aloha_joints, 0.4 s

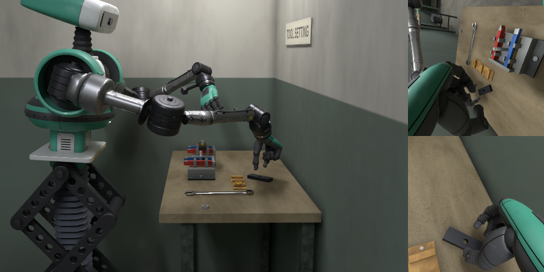R joints 75 15 -74 53 88 -55 -14, 615 18 53, -15 13 -98, 67 74 -1, 23, tips 15 20 124, 15 74 125, 6 43 74, -10 40 66, -22 39 60. L joints 45 56 -28 112 92 -79 -83, 480 187 179, 56 -7 -83, 34 93 15, 12, tips 18 -28 106, 18 -66 108, 6 -43 74, -10 -40 66, -22 -39 59. Torso joints 306. Base. Camera 374 -1639 442, 3 98 -17, 100 -3 0
[0.777, 0.973, -0.483, 1.959, 1.601, -1.376, -1.447, 0.13, 0.018, -0.028, 0.106, 0.018, -0.066, 0.108, 0.006, -0.043, 0.074, -0.010, -0.040, 0.066, -0.022, -0.039, 0.059, 1.308, 0.255, -1.283, 0.932, 1.541, -0.953, -0.242, 0.24, 0.015, 0.020, 0.124, 0.015, 0.074, 0.125, 0.006, 0.043, 0.074, -0.010, 0.040, 0.066, -0.022, 0.039, 0.060, 0.306, 0.000, 0.000, 0.000]

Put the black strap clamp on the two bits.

[0.780, 0.973, -0.482, 1.960, 1.602, -1.378, -1.445, 0.13, 0.018, -0.028, 0.106, 0.017, -0.066, 0.107, 0.006, -0.044, 0.074, -0.010, -0.040, 0.065, -0.021, -0.039, 0.059, 1.282, 0.238, -1.322, 0.891, 1.568, -0.898, -0.281, 0.25, 0.015, 0.020, 0.124, 0.015, 0.074, 0.125, 0.006, 0.043, 0.074, -0.010, 0.040, 0.066, -0.022, 0.039, 0.060, 0.305, 0.000, 0.000, 0.000]
